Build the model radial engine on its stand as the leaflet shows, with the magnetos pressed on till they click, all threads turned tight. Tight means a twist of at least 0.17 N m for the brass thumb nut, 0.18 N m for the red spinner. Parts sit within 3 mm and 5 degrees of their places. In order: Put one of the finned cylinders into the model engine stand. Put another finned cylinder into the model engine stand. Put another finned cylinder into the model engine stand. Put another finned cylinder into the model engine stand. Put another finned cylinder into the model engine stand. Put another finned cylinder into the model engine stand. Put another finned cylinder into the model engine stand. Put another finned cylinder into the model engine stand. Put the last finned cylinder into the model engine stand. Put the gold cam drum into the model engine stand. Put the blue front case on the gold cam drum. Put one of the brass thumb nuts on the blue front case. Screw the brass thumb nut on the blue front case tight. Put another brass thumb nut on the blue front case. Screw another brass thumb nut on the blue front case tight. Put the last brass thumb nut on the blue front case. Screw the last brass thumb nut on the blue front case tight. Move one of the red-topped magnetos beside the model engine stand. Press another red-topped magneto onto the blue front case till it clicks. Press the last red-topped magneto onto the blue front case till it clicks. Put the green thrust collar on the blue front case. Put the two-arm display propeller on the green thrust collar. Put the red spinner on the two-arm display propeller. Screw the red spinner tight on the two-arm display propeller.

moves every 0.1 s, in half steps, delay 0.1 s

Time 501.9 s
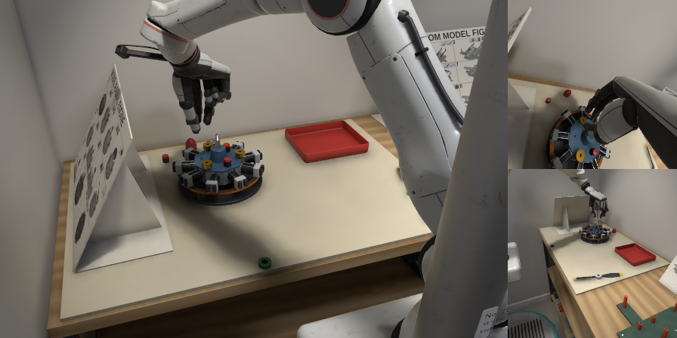C531 R464614498503600502519498598024t521544676i534589678m509589678r486557594l470555584e531520393

R456534544502448504500
R456536542502450504500
R458534542502452506500
R464528536502458506500
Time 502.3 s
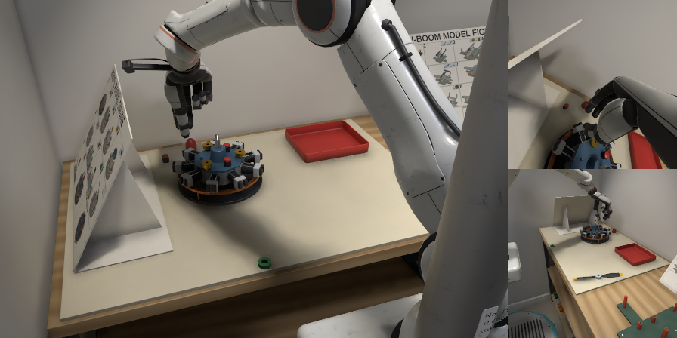C531 R454622508502600502478499598024t521544676i534589678m509589678r486557594l470555584e529526400

R470526533504464504500
R477526525504472504500
R483526517502480504500
R487528511500486504500
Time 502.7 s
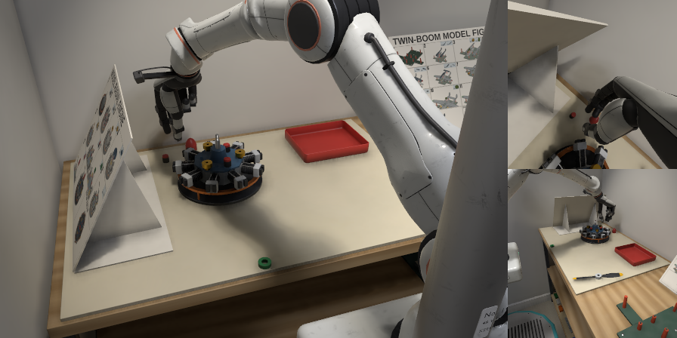C531 R446628515501600503452498588024t521544676i534589678m509589678r486557594l470555584e527533408

R494528506500490504500
R498522504
hold
hold
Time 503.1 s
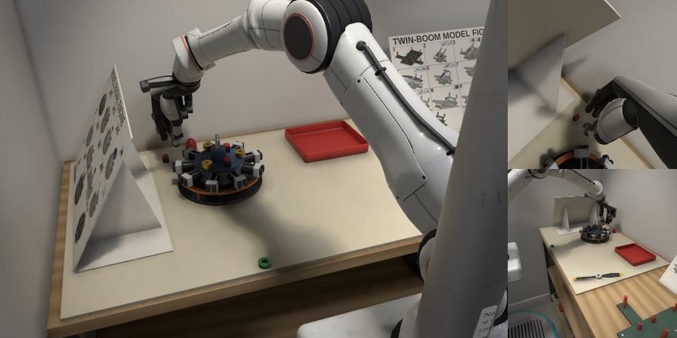C531 R444634517499600502445497584024t521544676i534589678m509589678r486557594l470555584e526538411

hold
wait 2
R504498498
hold
hold
